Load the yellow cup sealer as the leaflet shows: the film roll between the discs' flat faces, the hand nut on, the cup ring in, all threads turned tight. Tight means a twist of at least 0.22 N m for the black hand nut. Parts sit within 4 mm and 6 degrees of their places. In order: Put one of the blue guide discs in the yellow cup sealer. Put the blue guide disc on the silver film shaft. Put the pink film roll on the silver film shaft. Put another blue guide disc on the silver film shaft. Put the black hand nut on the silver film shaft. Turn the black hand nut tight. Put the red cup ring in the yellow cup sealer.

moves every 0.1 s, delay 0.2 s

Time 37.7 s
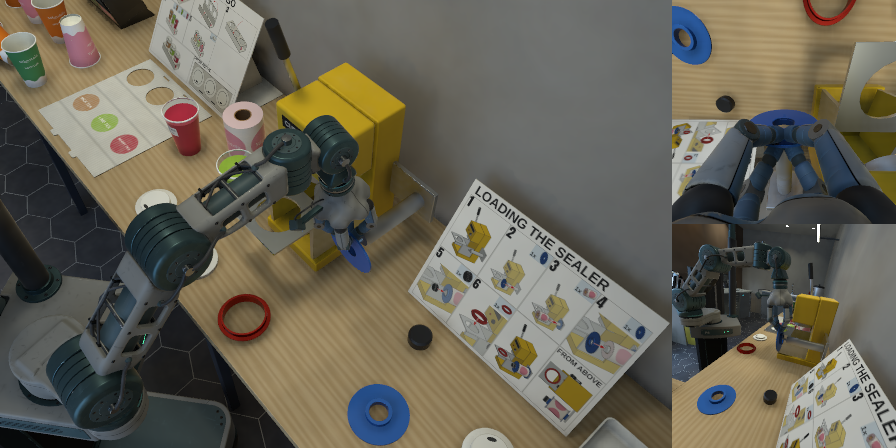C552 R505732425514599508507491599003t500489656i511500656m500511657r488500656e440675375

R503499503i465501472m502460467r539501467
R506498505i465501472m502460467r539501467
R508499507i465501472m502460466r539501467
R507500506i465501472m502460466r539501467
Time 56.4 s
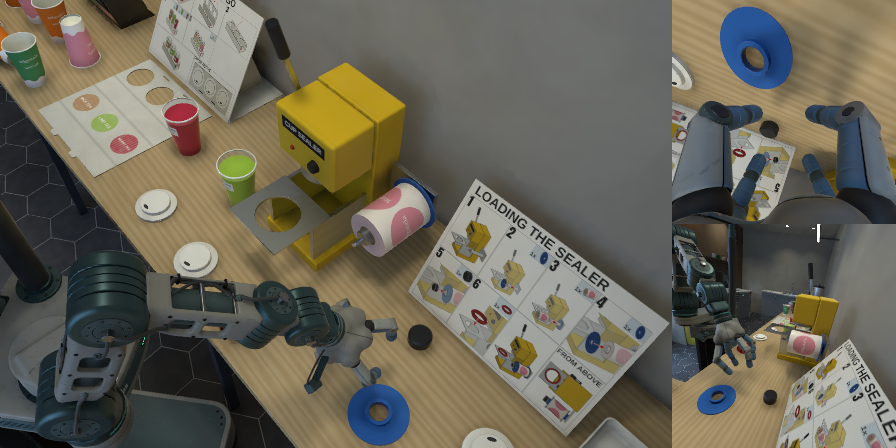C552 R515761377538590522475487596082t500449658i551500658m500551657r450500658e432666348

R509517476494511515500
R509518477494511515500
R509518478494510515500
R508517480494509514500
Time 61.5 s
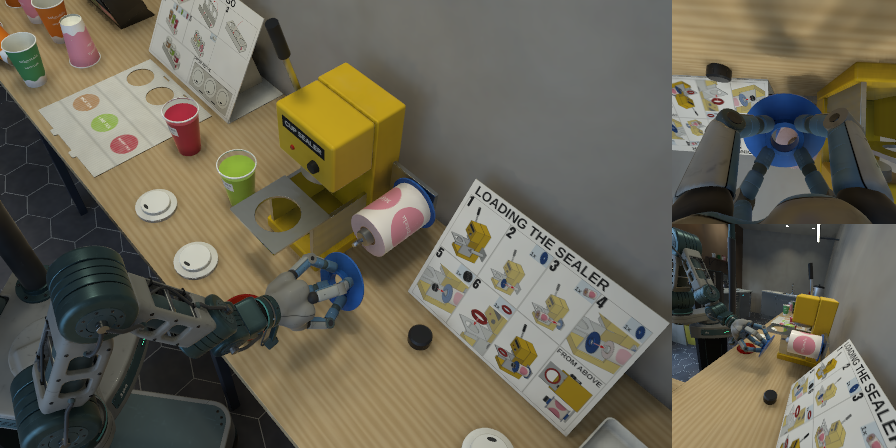C552 R499751412573532560469436571045t500469657i532500657m500533657r469500657e425669352

R508487519514499487500
R512490519512499490500
R514494518507499494500
R514498515
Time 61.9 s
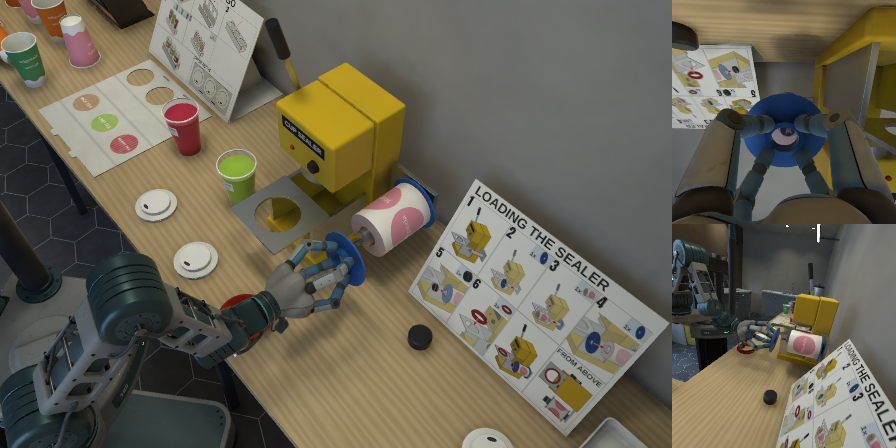C552 R502745420576505565457430557045t500469657i532500657m500533657r469500657e433681356

R509499509
R504499503
hold
hold
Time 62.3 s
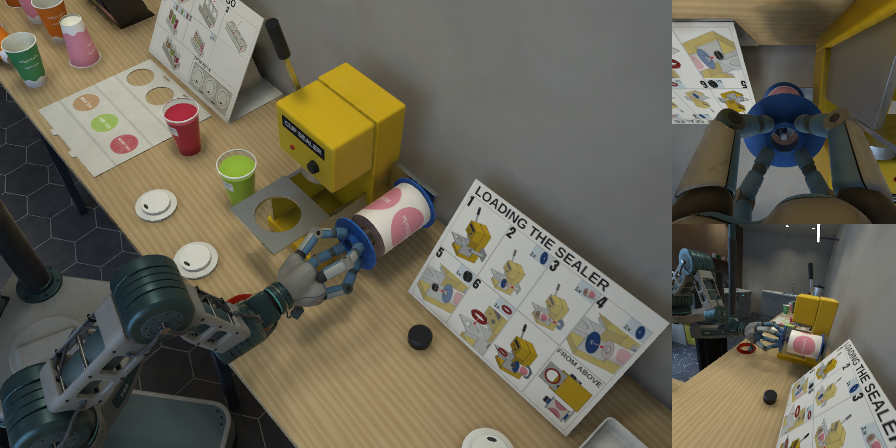C552 R506744425575500566454429553045t500469657i532500657m500533657r469500657e436682358

R503500503
R506500505
R508500506
R508500507
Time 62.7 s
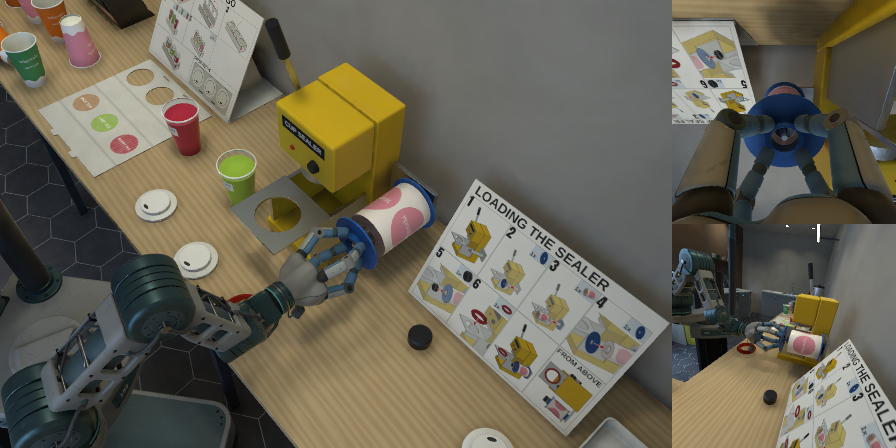C552 R507744426575500566454429553045t500469657i532500657m500533657r469500657e437682359

R508500507
R508500506
R505500503t500519492m500470485
hold
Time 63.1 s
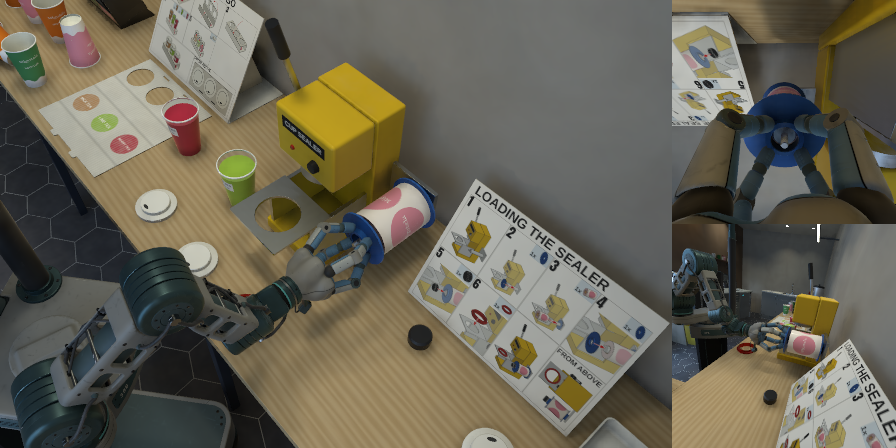C552 R511744429575500566454429553045t500469657i532500657m500533657r469500657e440682362

R500500500
hold
Rt500515494i477500490m500476490r523500490
Rt500505498i492500497m500492497r508500497
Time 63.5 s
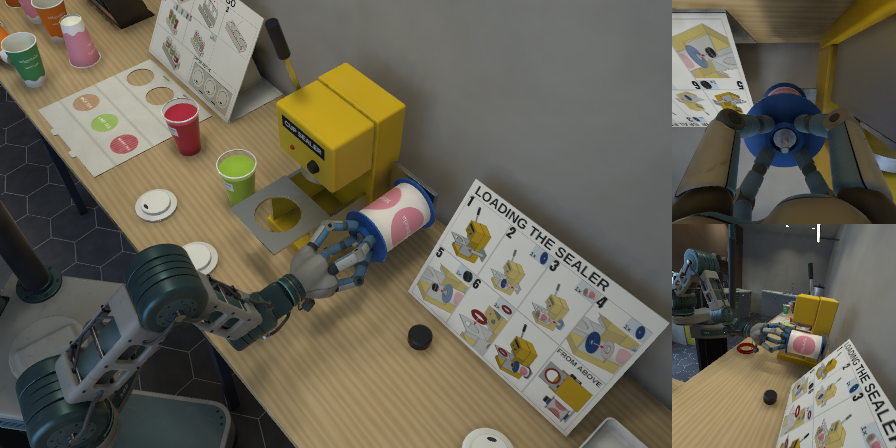C552 R511744429575500566454429553045t500469657i532500657m500533657r469500657e440682363

Rt500499500i501500500m500501500r499500500
Rt500497500i503500500m500503500r497500500
Rt500495500i505500500m500505500r495500500
Rt500488500i511500500m500511500r489500500
Rt500490500i509500500m500508500
Rt500494500i505500500m500504500r494500500
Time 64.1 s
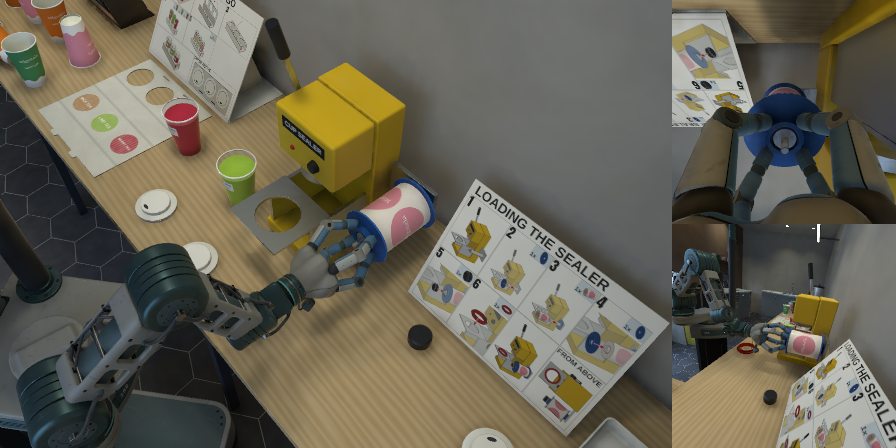C552 R511744429575500566454429553058t500462657i538500657m500539657r462500658e440682363

Rt500499500
hold
hold
R499500498
R495500495
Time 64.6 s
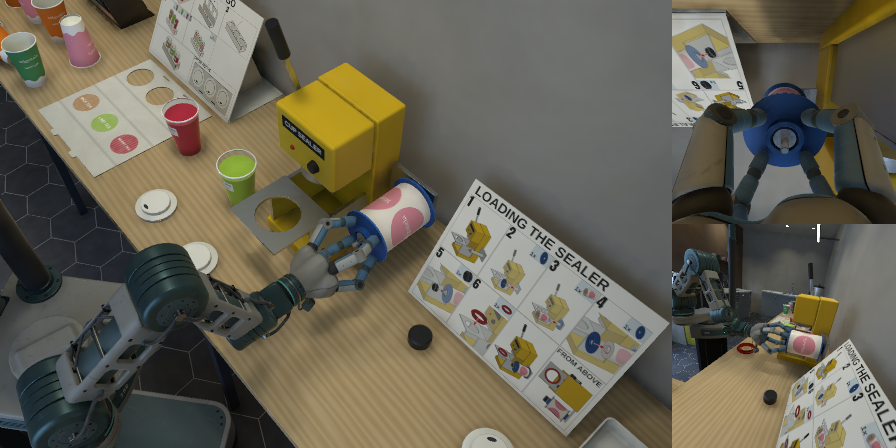C552 R511744429575500566454429553068t500456657i544500658m500543657r456500658e440682363

R486500488
R479499483
R484499487
R494499496
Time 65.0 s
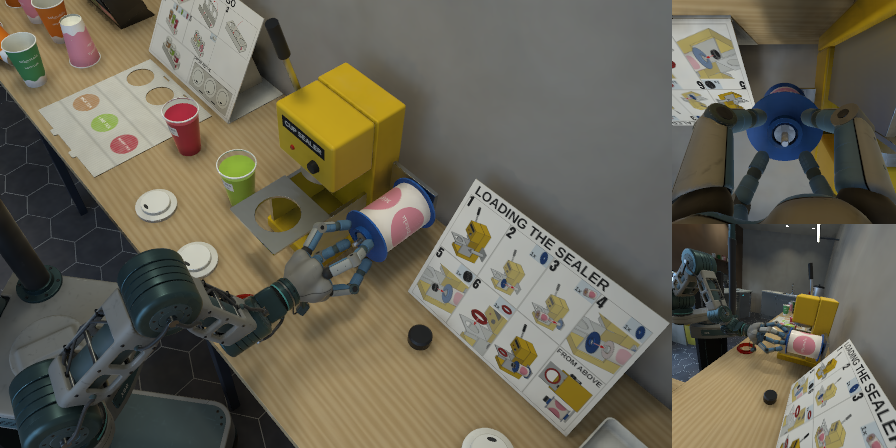C552 R506744425576500565454429554068t500456657i544500658m500543657r456500658e436682359

hold
R500500501
R499499499500499500500t500494500i506500500m500506500r494500500
R500499497496498501500
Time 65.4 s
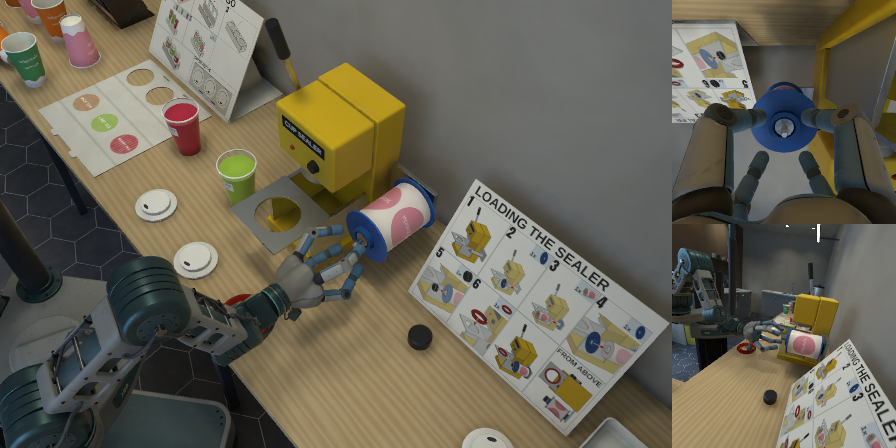C552 R505744424575500566454429554068t500456657i544500658m500543657r456500658e435682357

R501499494491497503500
R501499491487496504500
R501499488484495506500
R500499487482494506500
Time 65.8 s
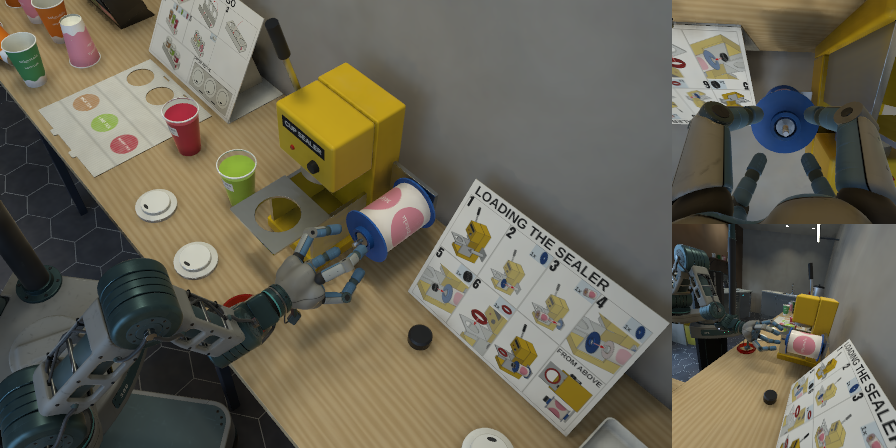C552 R505744422573510568454434559079t500451657i549500657m500549657r451500658e432677353

R500499487482494507500
R502499487482494506500
R504499487481493506500
R505501488481493506500
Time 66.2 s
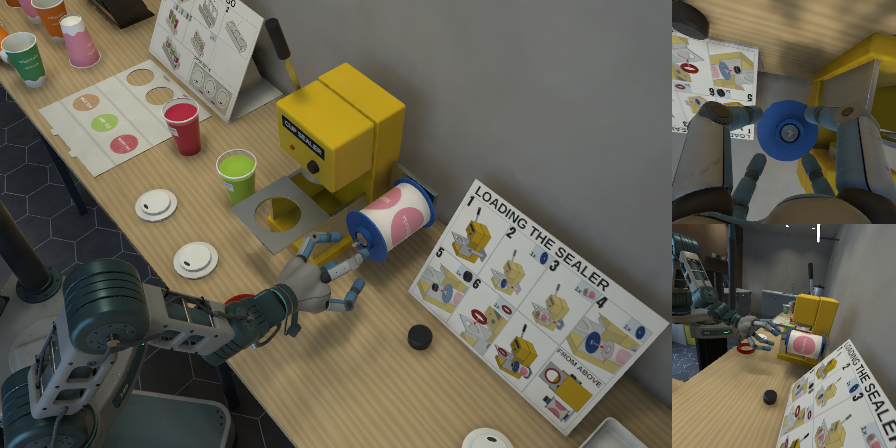C552 R505744416565534568453447571080t500451657i549500657m500549657r451500658e424669347

R506502489482493505500
R508503489482492504500
R509504490482491504500
R511505490483491504500
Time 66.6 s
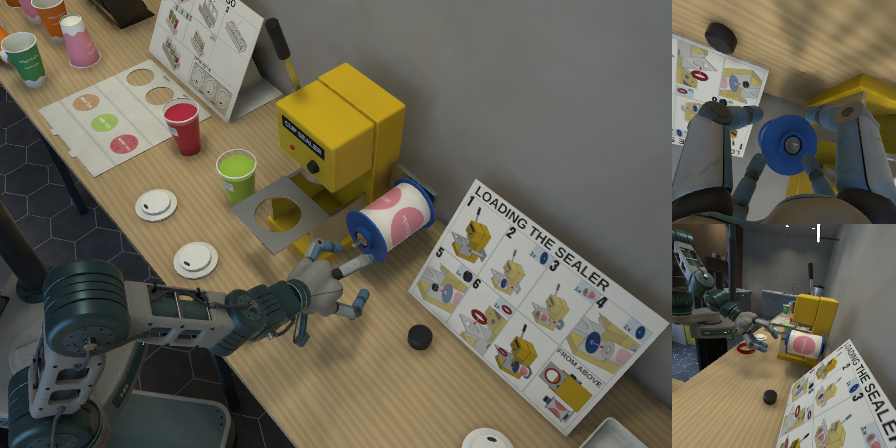C552 R507746411554556563448464577080t500451657i549500657m500549657r451500658e422666345

R512506491483490504500
R514507491483490503500
R516508492484490503500
R517509492484489504500
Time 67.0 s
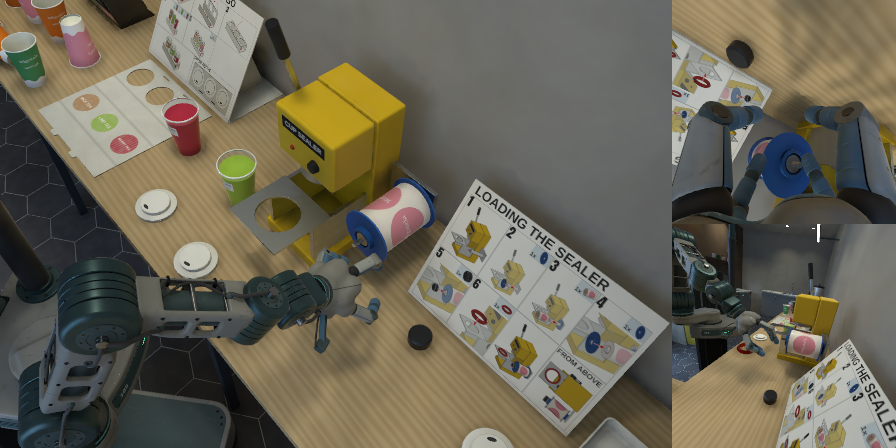C552 R512749407543573554438480576080t500451657i549500657m500549657r451500658e427667347

R518511492483489504500
R521514493484490505500
R522515494484490506500
R525517494484490506500
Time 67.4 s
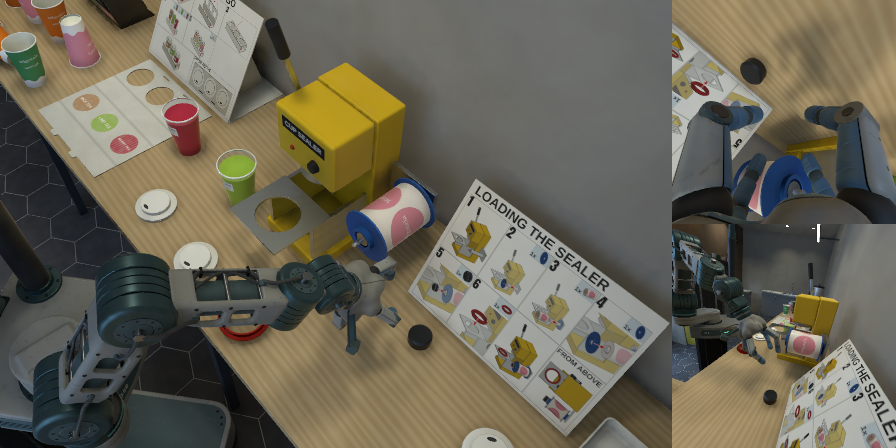C552 R519754403530586541427493568080t500451657i549500657m500549657r451500658e438671352

R526519494484490507500
R528521495485491508500
R530523495485491508500
R531524495484491508500
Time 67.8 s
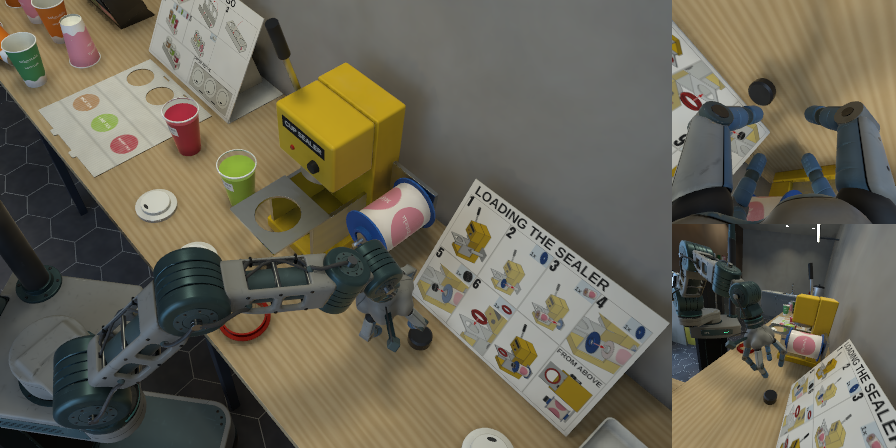C552 R530762400515596523418499557080t500451657i549500657m500549657r451500658e455681361

R530523496485491508500
R524519498488493507500
R517514498491496504500
R509507499495498501500
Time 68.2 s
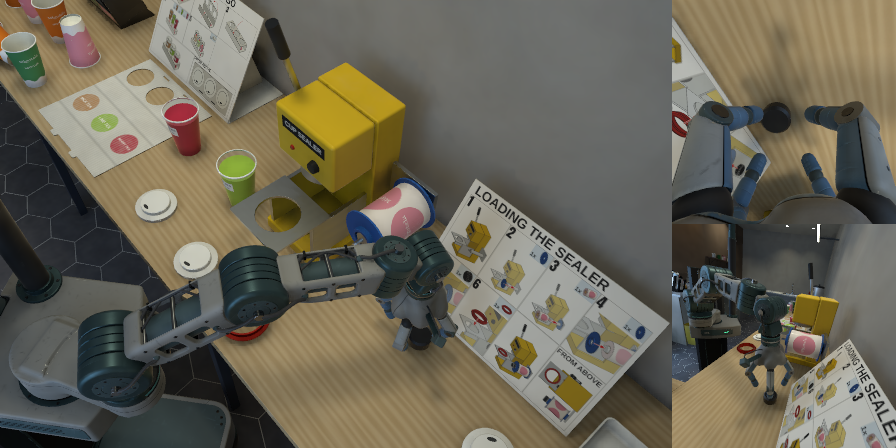C552 R542771397501600505411499546080t500451657i549500657m500549657r451500658e472698374

R503502500498499500500
R501500500
hold
R500502500t500506500i494500500m500494500r506500500
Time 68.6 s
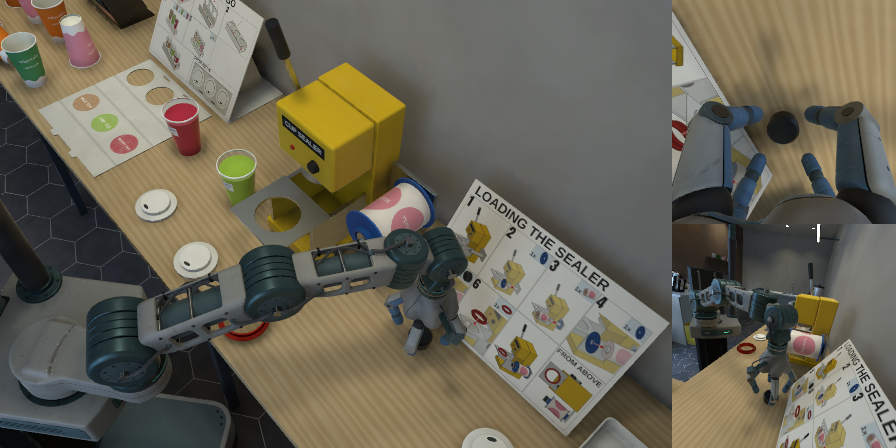C552 R544773397499600500410499544080t500451657i549500657m500549657r451500658e474704379

R500511500t500512500i488500500m500488500r512500500
R501520500t500512500i488500500m500488500r512500500
R501520501t500512500i488500500m500488500r513500500
R500513501t500512500i488500500m500488500r513500500
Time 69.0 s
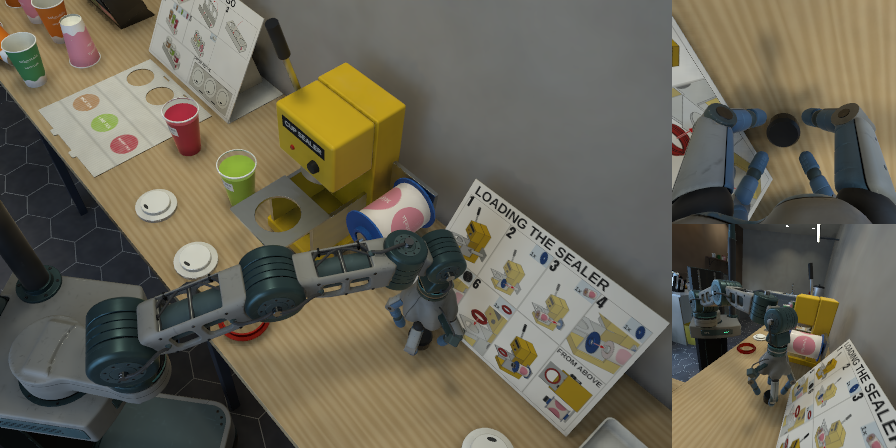C552 R544777397499600500410499544060t500461657i540500658m500540658r460500658e475705379

R499506500t500502500i496500499m500496499r504500499
Rt500506497i489500496m500489496r510500496
Rt500511495i482500492m500481492r518500492
Rt500514494i478500490m500478490r522500490
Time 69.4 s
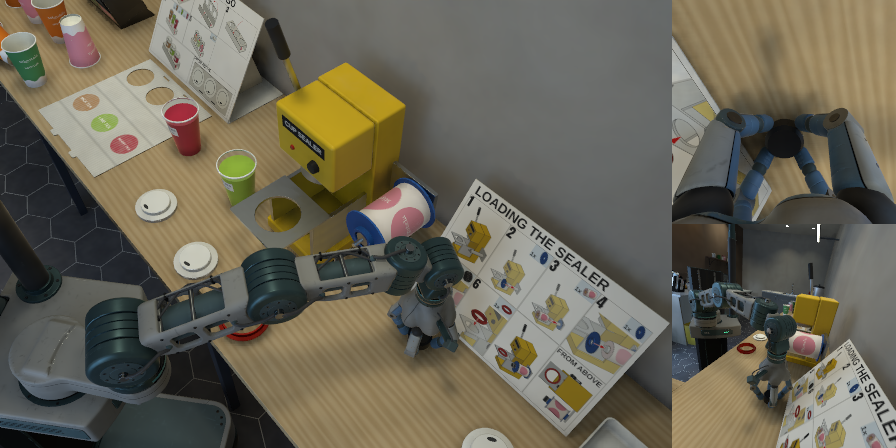C552 R544781397500600500410500544046t500468657i533500657m500533657r468500657e475706379

Ri479500491r521500491
Rm500479491
hold
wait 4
R500490500499500499500
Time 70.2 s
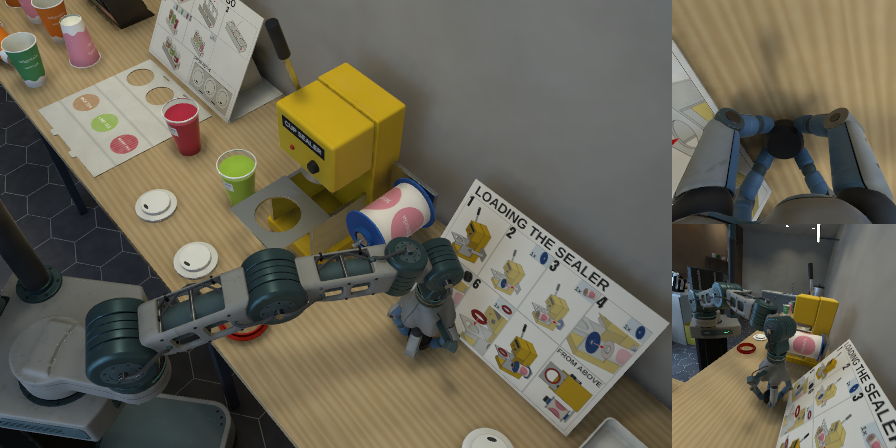C552 R544781397500600500410500544043t500469656i531500656m500531657r469500657e475706379

R499479500498500497500
R497476499495498492500
R495480496492497487500
R493483495489496484500e470471504
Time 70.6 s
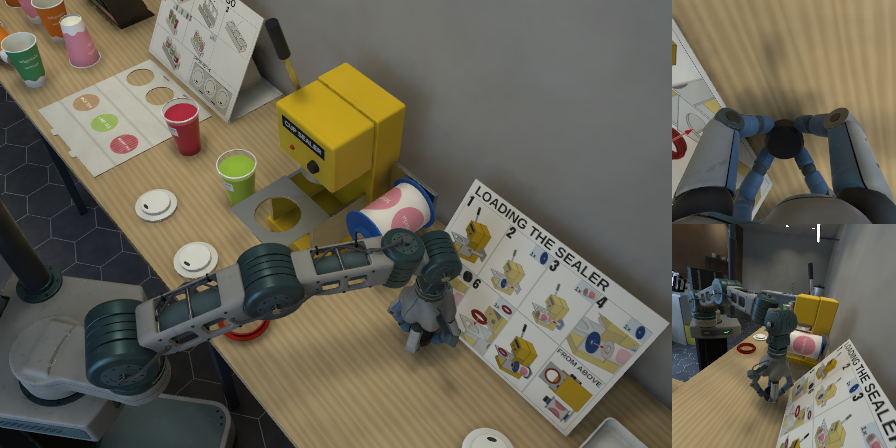C552 R544774397505600497410506544043t500469656i531500656m500531657r469500657e471700380

R492485495489496483500
R492487495489496483500
R492488495489495483500
R491488497489494484500
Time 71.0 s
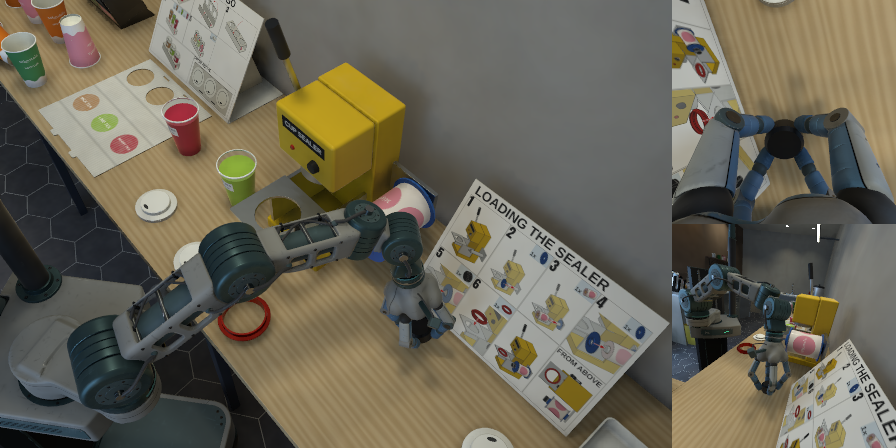C552 R541768394529594484413533536043t500469656i531500656m500531657r469500657e459689380

R490489498489493485500
R488490499490491485500
R486491500490489486500
R485492501491488487500
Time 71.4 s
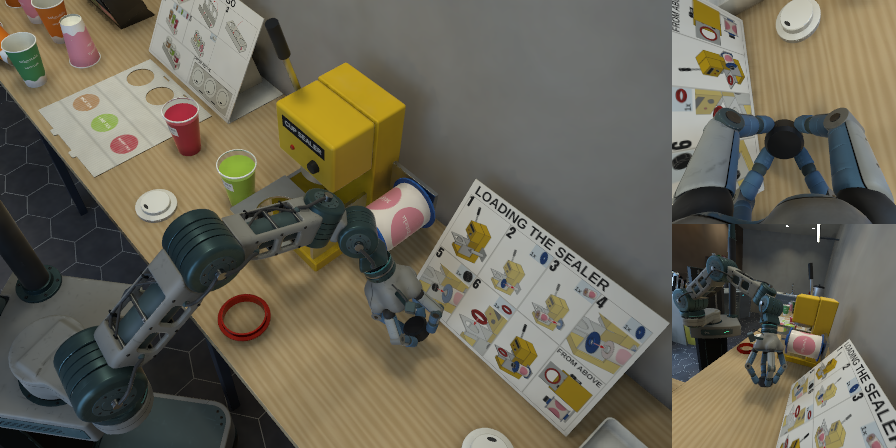C552 R538763393552582475420557520043t500469656i531500656m500531657r469500657e448682380

R484494503492487489500
R483494503492485490500
R483494503492485490500
R482496504492484491500
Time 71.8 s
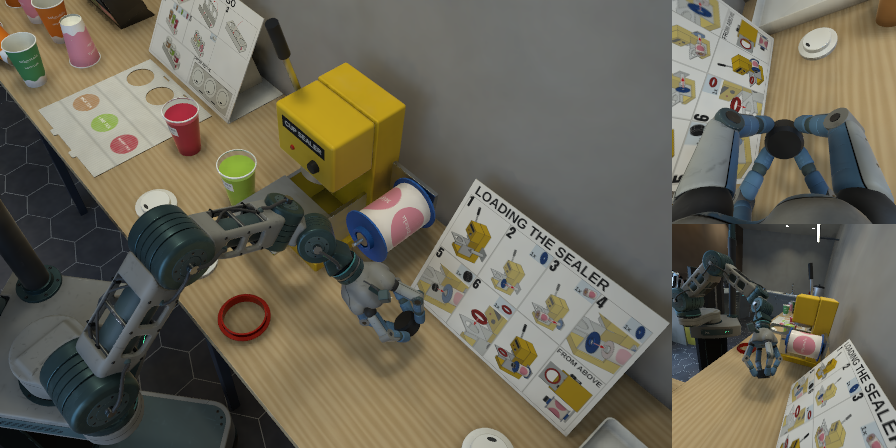C552 R532759394570568478430571497043t500469656i531500656m500531657r469500657e437678377

R482497505492484492500
R481497505493483493500
R481496505493483494500
R482497505493483494500e484495489
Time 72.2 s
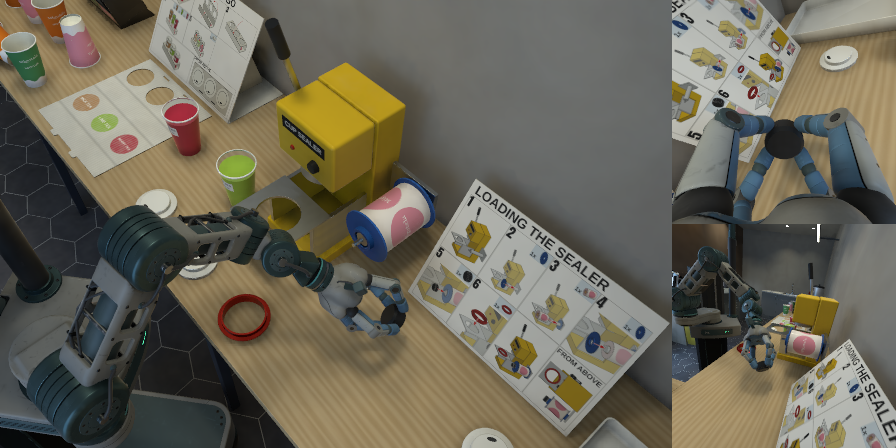C552 R524757396582556490443578473043t500469656i531500656m500531657r469500657e429675374

R483497506493483494500e485497489
R482496507493483493500
R483496507493483493500
R484497507493484492500
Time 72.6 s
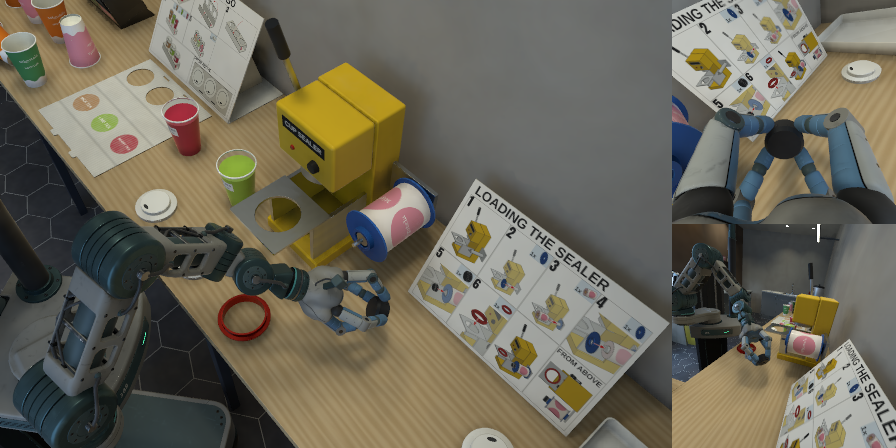C552 R517755399588548506460578452043t500469656i531500656m500531657r469500657e423673370

R485496508493484491500e498494500
R485495508493484491500e502493503
R487496510493484491500e505495506
R488495510493485490500e507499511
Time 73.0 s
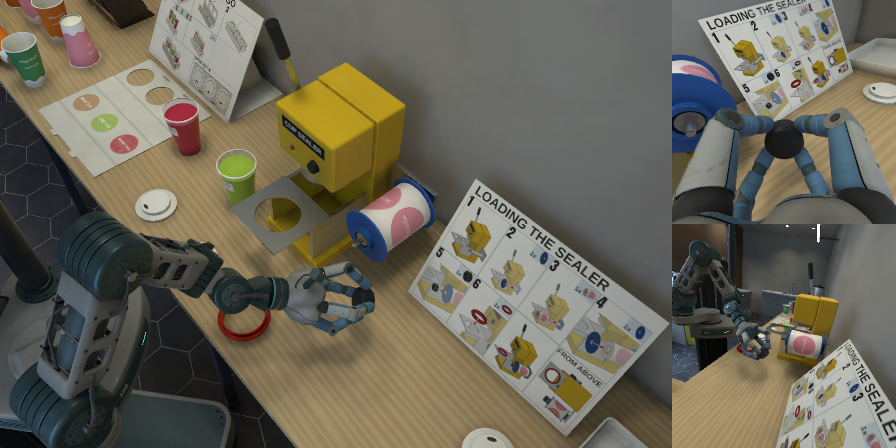C552 R510753403590538523484576437043t500469656i531500656m500531657r469500657e421670369

R488495510493485489500e507503512
R490494512493486488500e506507513
R492493511494487487500
R493493513495487486500
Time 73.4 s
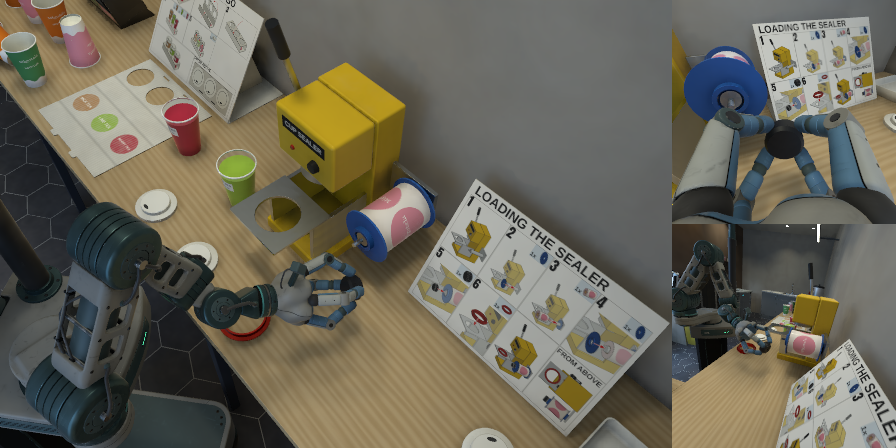C552 R505751408588527539510569428043t500469656i531500656m500531657r469500657e424671373

R495493513495488485500e507523516
R495493513495488485500e509525516
R495493514495488485500e508524508
R497493514496488484500
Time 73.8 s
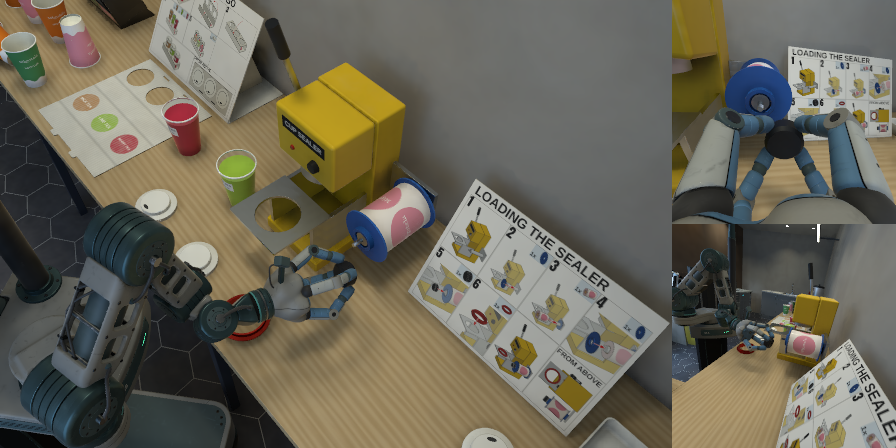C552 R502747414584513553537558428043t500469656i531500656m500531657r469500657e427679379

R498493514496488485500
R504494513497492490500
R508497511499496495500
R506499508
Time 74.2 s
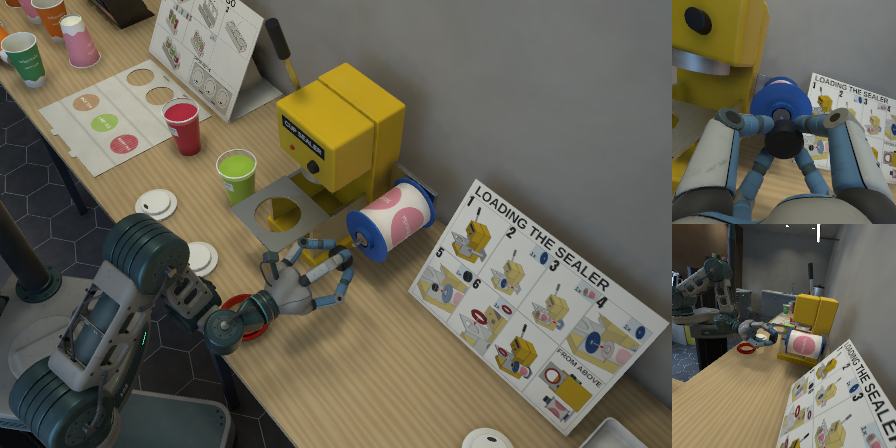C552 R501744420576501565558545432043t500469656i531500656m500531657r469500657e430686380

hold
hold
hold
hold
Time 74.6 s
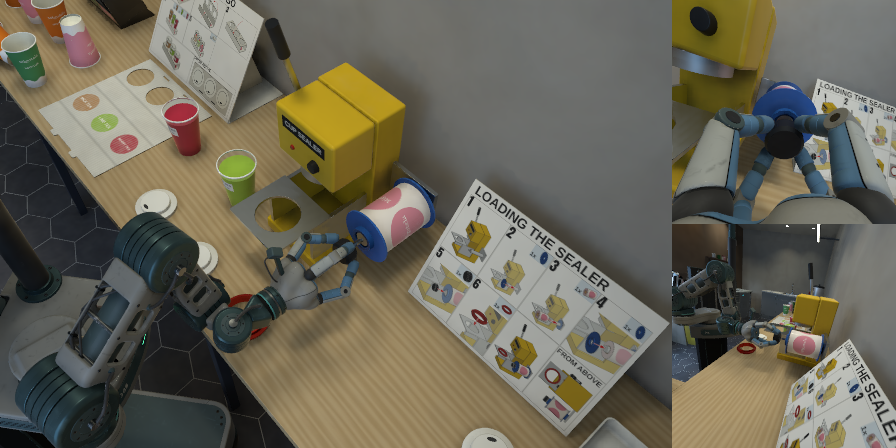C552 R503744422575500566559544432043t500469656i531500656m500531657r469500657e432687381

R502499501
R504499502499501501500
R505499504
R505500505500500500500
R506499504
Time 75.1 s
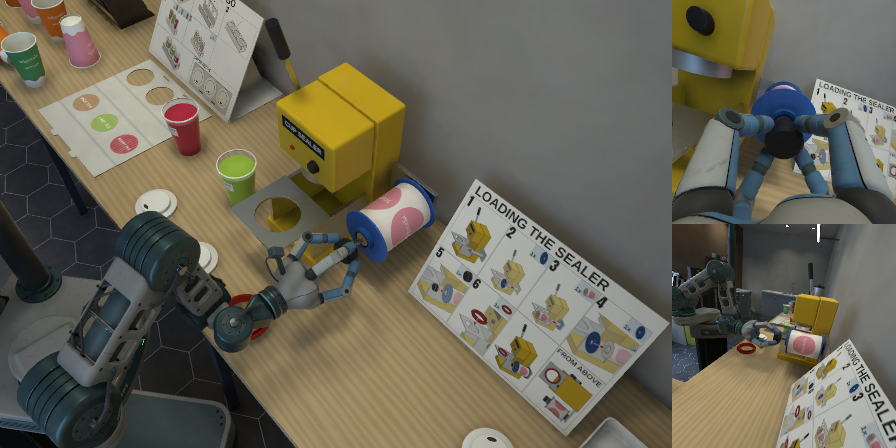C552 R504744423576501565558544432043t500469656i531500656m500531657r469500657e433686383

R506500505
R507500506
R507500506
hold
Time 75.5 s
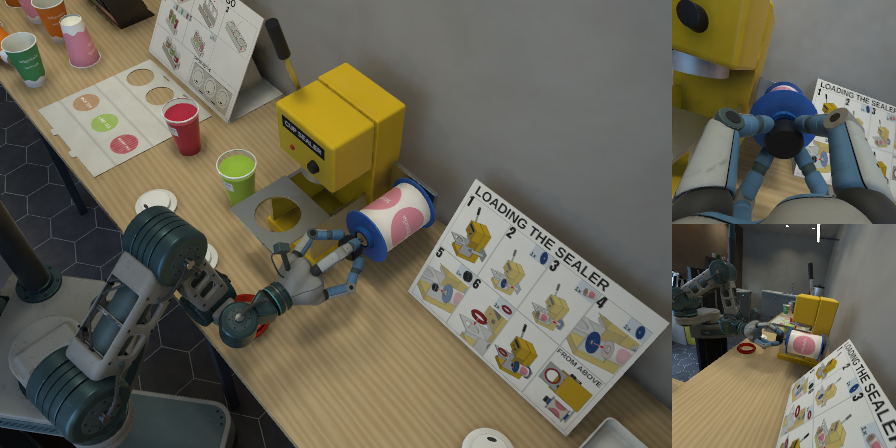C552 R506744425575501566559544432043t500469656i531500656m500531657r469500657e436686385

hold
hold
hold
R502500500517500515500
R502499500534500529500
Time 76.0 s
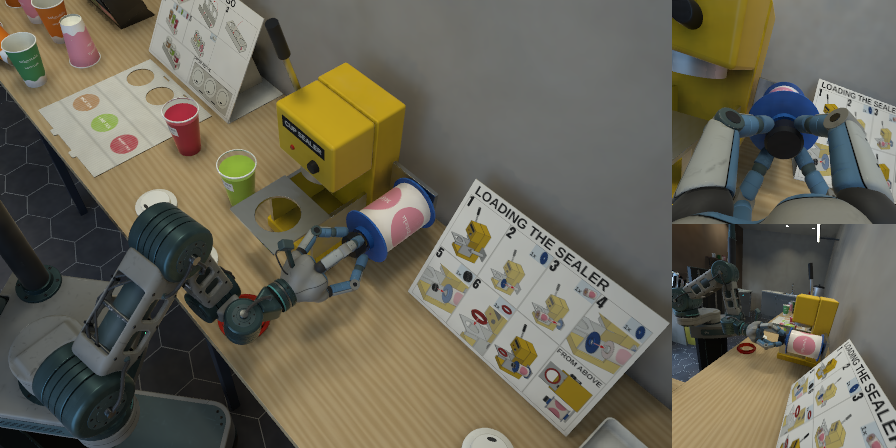C552 R507744426575501566559544432043t500469656i531500656m500531657r469500657e437686386

R502499500541501535500
R502500499541500536500
R502500499541500537500
R502500500542500537500t500512496i480499492m499478491r521499492
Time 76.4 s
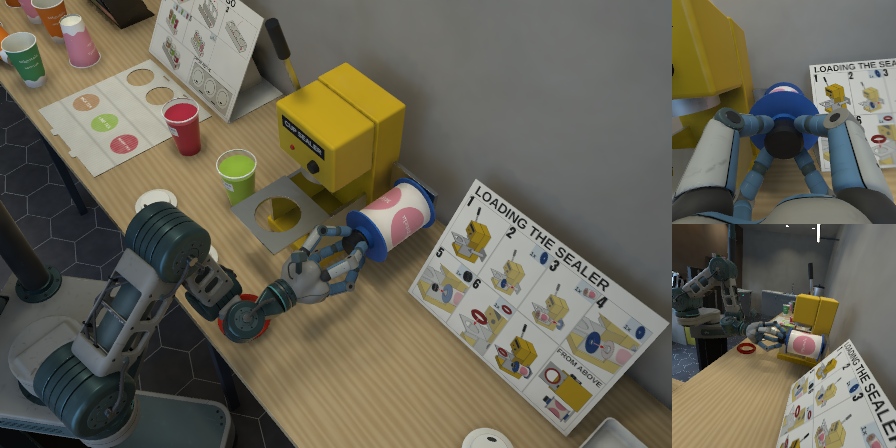C552 R507744426575500566532587463043t500469656i531500656m500531657r469500657e437682383

R502500500542501536500i480499492m499478490r521499491
R502500499542500536500e507497500
R502500499541500536500
R502501500541500537500e504499504
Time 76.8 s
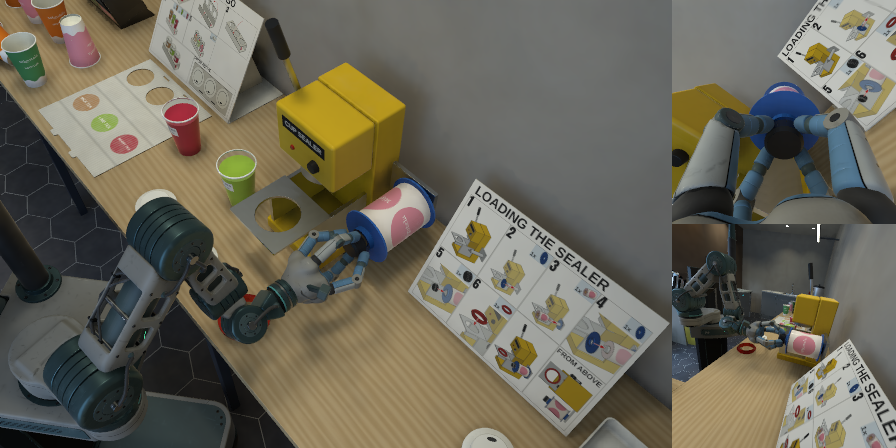C552 R507744426575500566481596522043t500469656i531500656m500531657r469500657e440678382

R502501500542501537500
R502501500542501536500e500500498
R502501500541500536500e500502500
R502501500541500537500
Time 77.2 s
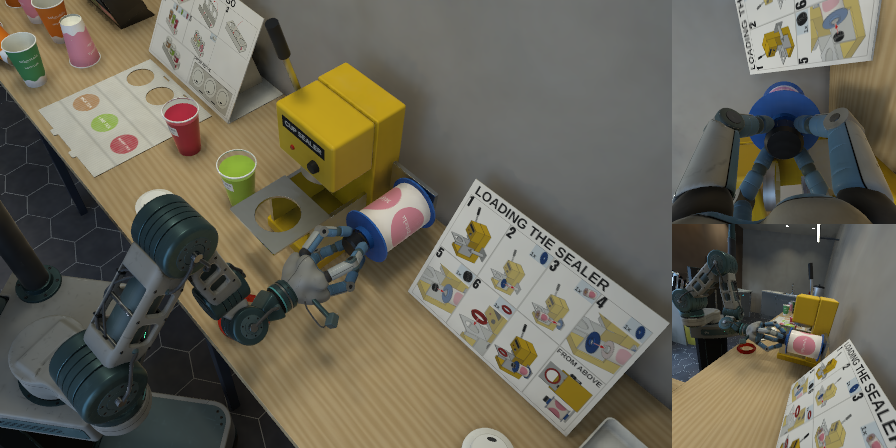C552 R507744426575500566441545567043t500469656i531500656m500531656r469500657e441678382

R502501500542500537500e503499501
R502501500542501536500i480499492m499478491r520499492e499500496
R501501500542501536500i480499492m499478491r520499492
R501501500542500537500i480499492m499478491r520499492e500500499
